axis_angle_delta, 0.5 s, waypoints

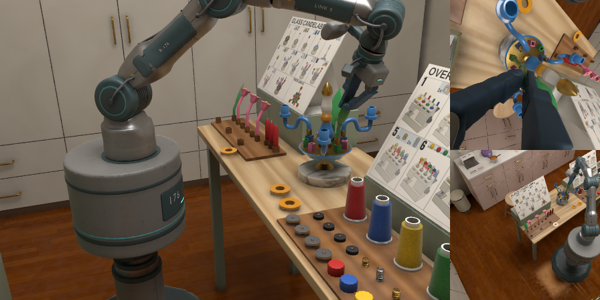R 636 86 996, -33 32 -89, -63 63 46, 5. Base. Camera 738 -1107 1330, -32 88 -36, 94 33 -5

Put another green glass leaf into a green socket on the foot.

position: 0.1 0.0 -1.8; rotation: 0.21 -0.97 -0.09 0.1; gripper: 0.0
base: 0.0 0.0 0.0
